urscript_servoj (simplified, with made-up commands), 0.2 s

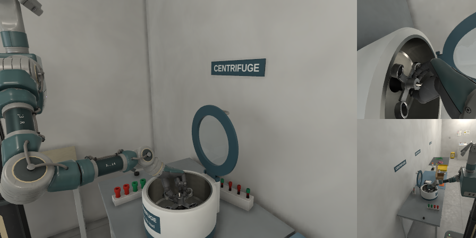R joints 0 48 -18 98 17 -45 2, 509 -365 126, 17 -43 -89, 93 37 0, 25, tips 15 25 124, 24 64 126, 7 65 125, -10 43 56, -22 41 51. Torso joints 875. Base. Camera 190 -966 605, 46 85 -25, 88 -48 -3
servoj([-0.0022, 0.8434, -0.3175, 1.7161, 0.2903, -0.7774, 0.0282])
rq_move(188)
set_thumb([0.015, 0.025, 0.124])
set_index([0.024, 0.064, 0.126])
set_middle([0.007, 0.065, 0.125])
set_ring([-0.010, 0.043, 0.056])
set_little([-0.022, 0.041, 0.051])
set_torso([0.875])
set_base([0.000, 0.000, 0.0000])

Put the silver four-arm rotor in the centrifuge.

servoj([-0.0025, 0.8431, -0.3181, 1.7146, 0.2904, -0.7772, 0.0282])
rq_move(182)
set_thumb([0.015, 0.023, 0.124])
set_index([0.024, 0.066, 0.126])
set_middle([0.007, 0.067, 0.125])
set_little([-0.021, 0.040, 0.052])
set_base([0.000, 0.000, 0.0001])
